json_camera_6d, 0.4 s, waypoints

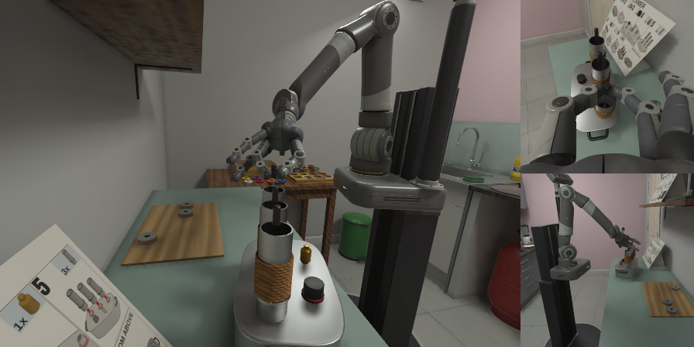R 32 -8 559, -20 72 -66, -98 -9 20, 6, tips 0 -16 175, 30 95 176, 0 13 177, -30 95 176. Base. Camera 419, 4 -97 -24
{"arm": {"position": [0.032, -0.008, 0.559], "rotation": [-0.082, -0.685, -0.724, -0.977, -0.089, 0.195], "gripper": 0.006, "thumb": [0.000, -0.016, 0.175], "index": [0.030, 0.095, 0.176], "middle": [0.000, 0.013, 0.177], "ring": [-0.030, 0.095, 0.176]}, "base": [0.000, 0.000, 0.000]}

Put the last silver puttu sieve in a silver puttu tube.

{"arm": {"position": [0.032, 0.013, 0.563], "rotation": [-0.083, -0.685, -0.724, -0.976, -0.090, 0.196], "gripper": 0.000, "thumb": [0.000, -0.008, 0.172], "index": [0.030, 0.095, 0.176], "middle": [0.000, 0.000, 0.172], "ring": [-0.030, 0.096, 0.176]}, "base": [0.000, 0.000, 0.000]}
